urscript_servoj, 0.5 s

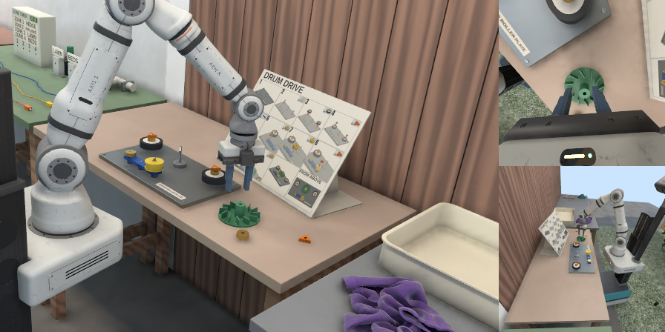R joints 38 16 119 0 46 85, 401 -269 67, 0 1 -100, 83 -56 -1, 39. Torso joints 393. Camera -731 -1004 706, 78 49 -39, 56 -82 11
servoj([0.6702, 0.2755, 2.0740, 0.0060, 0.7975, 1.4873])
rq_move(164)
set_torso([0.393])

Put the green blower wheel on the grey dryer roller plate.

servoj([0.8534, 0.4813, 1.7895, -0.0074, 0.8676, 1.3763])
